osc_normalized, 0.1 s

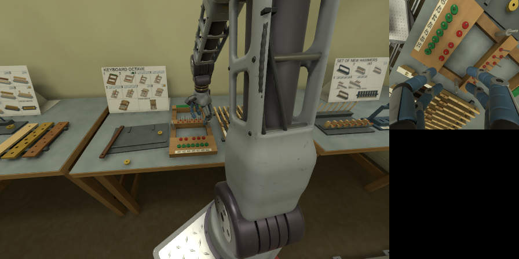R 704 -192 141, 0 -4 -100, 99 15 0, 56, tips 18 -41 147, 18 32 147, -18 31 147, -18 -31 147. Base. Head -35 43. Camera 289 142 542, 60 -42 -68, -58 -82 0

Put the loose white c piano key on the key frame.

[-0.073, -0.087, 0.006, 0.003, -0.003, 0.071, 0.39, 0.000, 0.022, 0.000, 0.000, -0.022, 0.000, 0.000, -0.021, 0.000, 0.000, 0.022, 0.000, 0.000, 0.000, 0.000, 0.000, 0.000]
